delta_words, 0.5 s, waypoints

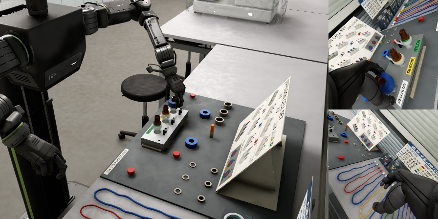R -274 576 598, 0 100 0, 99 0 -16, 42, tips 13 12 105, 20 66 105, 5 67 105, -8 33 55, -18 33 50. L 55 709 1168, -3 100 4, -58 -5 81, 55, tips 13 -5 104, 20 -73 105, 5 -73 105, -9 -34 55, -18 -32 50. Base. Camera 1602, 1 54 84, 100 -3 0

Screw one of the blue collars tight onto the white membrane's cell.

R right 0 open 1t500501500i500500500m500500500r500500499l500500500 L right 4 up 4 near 4 tipnear 1 ccw 55 tipright 3 open 1t500500500r500500500l500500500 B500500500
